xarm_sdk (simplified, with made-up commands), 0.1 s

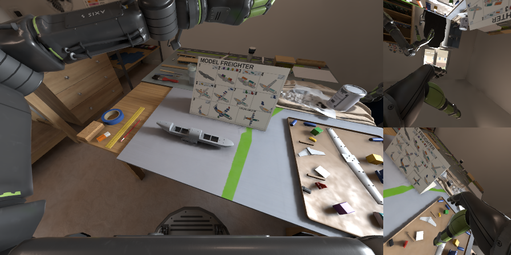R 339 -502 311, 0 0 -100, 100 0 0, 96, tips 15 -12 123, 21 106 124, 4 106 125, -13 107 122, -28 104 102. L 532 -129 530, 69 -52 51, 33 84 42, 96, tips 15 12 123, 21 -106 124, 4 -106 125, -13 -107 122, -28 -104 102. Base. Head 0 49. Camera 99 -3 533, 65 0 -76, 0 -100 0
right.set_servo_cartesian([338.5, -501.6, 310.8, -179.9, -0.1, 90.0])
right.set_gripper_position(850)
right.move_thumb(14.9, -12.0, 123.1)
right.move_index(21.1, 105.6, 124.2)
right.move_middle(3.9, 106.3, 125.3)
right.move_ring(-12.6, 106.7, 121.6)
right.move_little(-28.2, 104.3, 102.2)
left.set_servo_cartesian([531.9, -129.4, 529.6, 39.9, 48.7, 10.7])
left.set_gripper_position(850)
left.move_thumb(15.1, 12.0, 123.1)
left.move_index(21.1, -105.7, 124.2)
left.move_middle(4.0, -106.2, 125.3)
left.move_ring(-12.6, -106.9, 121.6)
left.move_little(-28.2, -104.4, 102.2)
base.move(0.0, 0.0, 0.0)
head.move(-0.1, 49.3)

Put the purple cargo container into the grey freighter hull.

right.set_servo_cartesian([338.5, -501.7, 310.9, -180.0, -0.1, 90.0])
left.set_servo_cartesian([582.5, -67.9, 504.2, 5.2, 78.4, -9.8])
left.move_thumb(15.0, 12.0, 123.1)
left.move_middle(3.9, -106.2, 125.3)
